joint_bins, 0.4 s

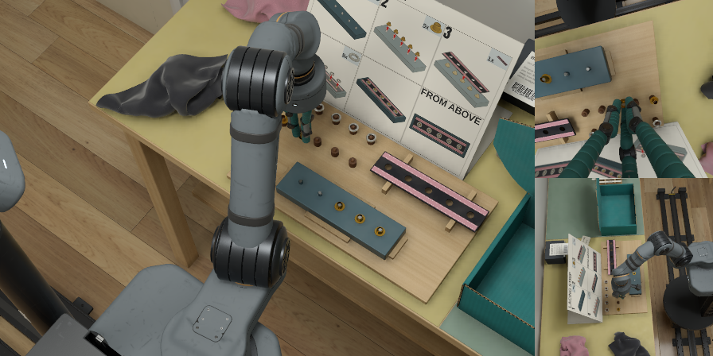R joints -9 -15 24 110 -14 53 -19, 530 164 916, 1 0 -100, -50 87 -1, 11. Torso joints 722. Camera -178 -441 2362, 35 36 -86, 60 -79 -8

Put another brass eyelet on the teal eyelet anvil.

149 125 88 194 137 97 119 14 128
